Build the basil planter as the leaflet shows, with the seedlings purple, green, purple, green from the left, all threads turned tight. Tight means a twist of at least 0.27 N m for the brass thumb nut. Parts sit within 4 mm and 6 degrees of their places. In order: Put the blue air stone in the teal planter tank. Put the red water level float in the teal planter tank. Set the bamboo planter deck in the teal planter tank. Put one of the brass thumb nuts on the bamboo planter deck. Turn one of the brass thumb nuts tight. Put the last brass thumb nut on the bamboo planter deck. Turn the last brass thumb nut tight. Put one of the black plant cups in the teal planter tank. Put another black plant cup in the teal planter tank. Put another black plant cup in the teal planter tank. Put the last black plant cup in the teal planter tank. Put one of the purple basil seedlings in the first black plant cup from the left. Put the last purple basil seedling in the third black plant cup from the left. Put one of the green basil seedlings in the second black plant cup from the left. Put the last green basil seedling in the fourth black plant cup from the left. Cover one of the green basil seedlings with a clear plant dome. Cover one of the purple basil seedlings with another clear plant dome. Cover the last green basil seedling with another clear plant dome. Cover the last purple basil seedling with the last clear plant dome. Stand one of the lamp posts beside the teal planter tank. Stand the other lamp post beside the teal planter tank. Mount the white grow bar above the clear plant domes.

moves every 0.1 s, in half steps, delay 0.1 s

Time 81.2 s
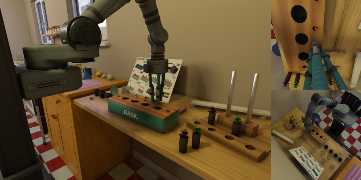C516 R527568433499600500486500599027e501445413

hold
hold
R502500500500500498491
hold
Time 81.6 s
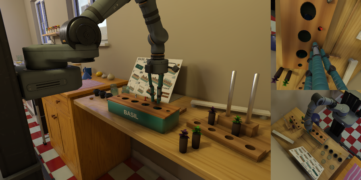C516 R527568433499600500476500597026e501445413

hold
R502500500500526500500e496506492
R502500502502554500500
R502500500502580500500
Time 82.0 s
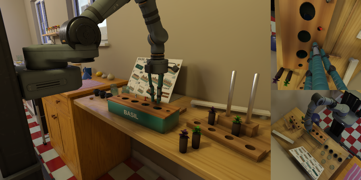C516 R527568433499600499483500599025e501445412

R502500500500600500500
R502500500500610500500
R502500500502612500500
R502500500502610500500
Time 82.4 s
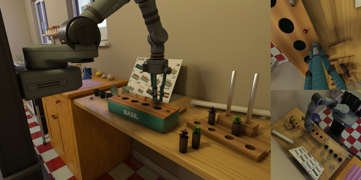C516 R527568433500600500550500587025e501445413

R502500500500610500500
R502500500502610500500
R500500500502610500500
R500500500502610502500
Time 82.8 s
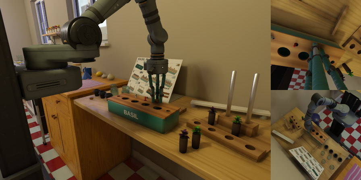C516 R527568433500600500597500523025e501444414

R500500500502612502500
R500500500502612500500
R500500500502612500500
R500500500502610500500e500500498
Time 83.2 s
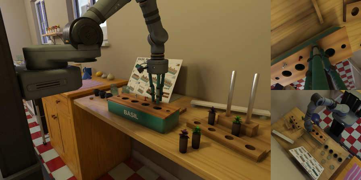C516 R527568433500600500583500444025e502444415

R500500502502610500500
R500500502502610500500
R500500502502610500500
R500500502502610500500
